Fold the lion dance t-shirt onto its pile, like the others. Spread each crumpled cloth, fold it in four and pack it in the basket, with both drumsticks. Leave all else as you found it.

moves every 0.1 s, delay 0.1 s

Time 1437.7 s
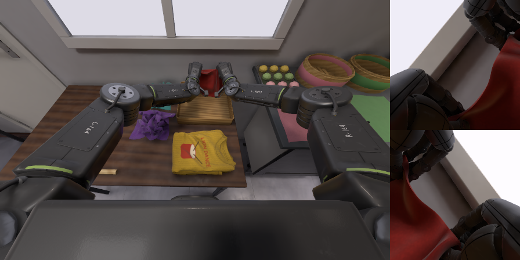C558 R532607405502556583463423553000t514534603i519545605m503546604r490541602l477542592e581566303 L504607406502556583475580446000t514468604i518457606m504458605r489461602l477461591e448569310 E500558

R500501479497500500500 L499501479497500500500
R500500477496500500500 L500501477496500500500
R500500475496500500500 L499501475496500500500
R500500474495500500500 L500500474496500500500
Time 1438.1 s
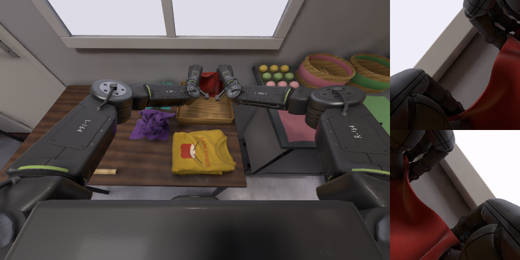C558 R532607400502558581463425555000t514534603i519545605m503546604r490541602l477542592e585565302 L504607401502558581475579444000t514468604i518457606m504458605r489461602l477461591e443567310 E500558

R500501474495500500500e513492494 L499500474495500500500e487492501
R501501475494500500500 L500501475494500500500
R500502477494500500500 L500502476494500500500
R500502479494500500500 L500503478494500500500
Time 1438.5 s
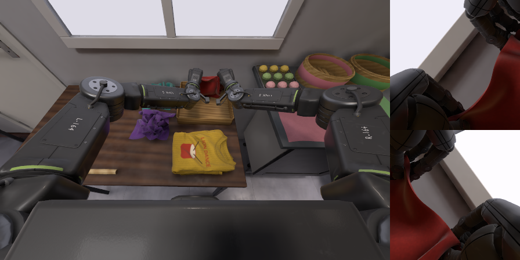C558 R532608392502563578463428559000t514534603i519545605m503546604r490541602l477542592e590562300 L504608393502563578475575439000t514468604i518457606m504458605r489461602l477461591e438565310 E500558

R500502482494500500500 L500502481494500500500
R500502485495500500500 L499502484494500500500
R500501490 L500501489
hold
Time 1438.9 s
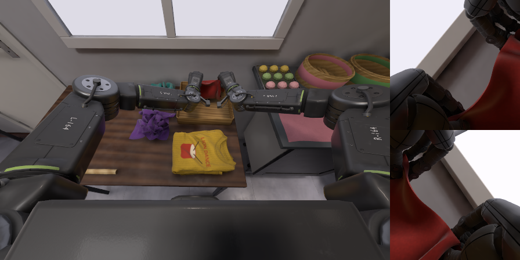C558 R533609387502567574463432563000t514534603i519545605m503546604r490541602l477542592e593561298 L504609387502568574475572435000t514468604i518457606m504458605r489461602l477461591e435564310 E500558

hold
hold
hold
hold
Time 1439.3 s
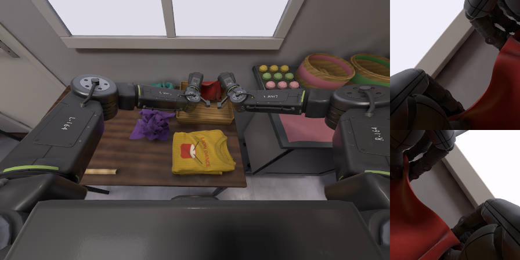C558 R533609386502568573463432564000t514534603i519545605m503546604r490541602l477542592e594560298 L504609386502569573475571434000t514468604i518457606m504458605r489461602l477461591e435563310 E500558

hold
hold
hold
R499500496498500500500 L499501496499500500500
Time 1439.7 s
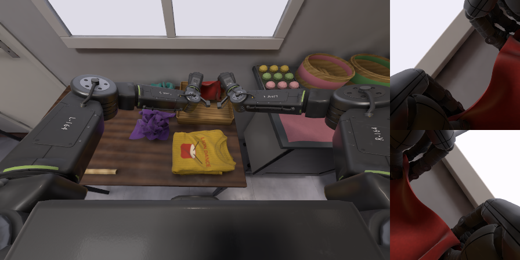C558 R533609386502568573463432564000t514534603i519545605m503546604r490541602l477542592e594560298 L504609386502569573475571434000t514468604i518457606m504458605r489461602l477461591e435563310 E500558

R499502493497500500500 L499503493497500500500
R499504490496500500500 L499505489496500500500
R500505488495500500500 L500506487494500500500
R500506487494500500500 L500507486493500500500
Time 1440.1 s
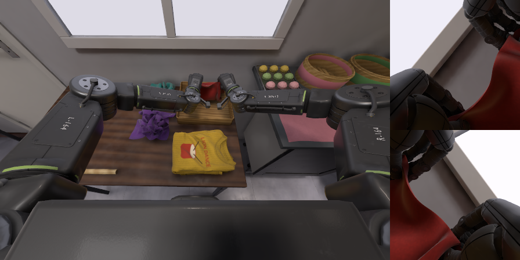C558 R532610384502570571464434566000t514534603i519545605m503546604r490541602l477542592e594560297 L504611384502571571475569432000t514468604i518457606m504458605r489461602l477461591e434563310 E500558

R500507486493500501500e502493499 L500508486492500501500e500496501
R500508486492500501500e500493501 L500509486492500501500
R500509486491500500500e501494500 L500509487492500501500
R500510487490500500500e501493500 L500511487491500500500
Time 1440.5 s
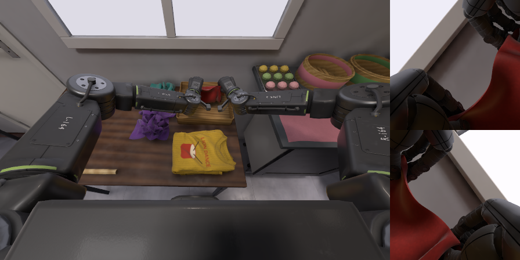C558 R533613380501575566464439570000t514534603i519545605m503546604r490541602l477542592e595559297 L504614380501576565474563427000t514468604i518457606m504458605r489461602l477461591e433563310 E500558

R500510487490499500500 L500511488490500500500
R499511488489499500500 L499511488489500500500
R499511489489500500500 L499511489489500500500
R500511489489500500500 L499511489489500500500
